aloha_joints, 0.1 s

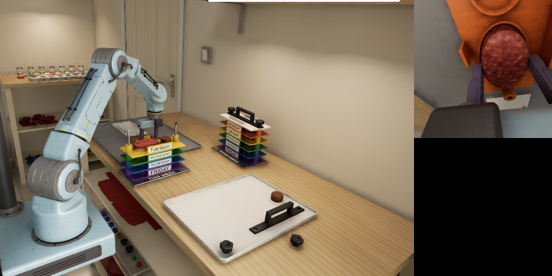R joints -37 40 -5 87 -13 63 103, 537 314 32, -1 0 -100, -100 0 1, 57. Torso joints 468. Base. Camera -85 -870 546, 57 74 -36, 80 -59 6
[-0.638, 0.699, -0.091, 1.512, -0.226, 1.106, 1.796, 0.79, 0.468, 0.000, 0.000, 0.000]

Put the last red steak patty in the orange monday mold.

[-0.637, 0.702, -0.091, 1.512, -0.224, 1.102, 1.797, 1.00, 0.468, 0.000, 0.000, 0.000]
